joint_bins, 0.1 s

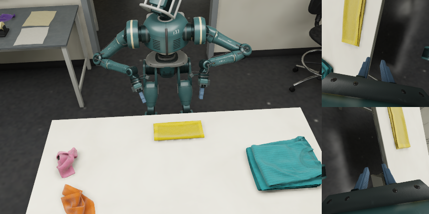R joints -11 51 -28 142 -163 59 -41, 342 -163 838, 60 33 -72, 76 2 65, 37. L joints 24 66 -51 143 29 -74 -21, 362 206 872, 54 -14 -83, -84 -1 -55, 29. Torso joints 385. Base. Camera 1829 -28 2281, -70 -1 -71, 2 100 -4

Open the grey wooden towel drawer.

106 125 147 124 127 109 114 85 128 128 128 128 129 128 128 67 128 128 128 128
